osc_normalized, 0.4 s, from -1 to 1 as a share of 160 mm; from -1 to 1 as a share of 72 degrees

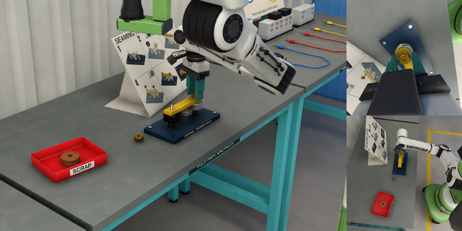R 512 -466 98, 0 0 -100, -78 62 0, 40. Base. Camera 28 1107 797, 30 -85 -43, -94 -34 1

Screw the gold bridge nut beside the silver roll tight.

[0.001, 0.001, -0.003, -0.001, -0.005, 0.659, 0.15, 0.000, 0.000, 0.000]
